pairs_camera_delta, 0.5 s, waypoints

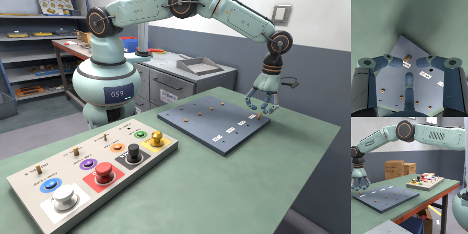R 332 -25 765, -4 88 47, -66 33 -67, 29, tips 0 -23 132, 20 11 132, -20 11 132. Base. Camera 383, 4 -88 -47

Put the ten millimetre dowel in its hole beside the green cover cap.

position x=+3 y=+7 z=+8 rotation rx=+0.1 ry=+0.0 rz=+0.0 grip=+1 thumb thumb_x=+0 thumb_y=+1 thumb_z=+0 index index_x=+0 index_y=+0 index_z=+0 middle middle_x=-1 middle_y=+0 middle_z=-1 | base forward=+0 left=+0 turn_left=+0.0
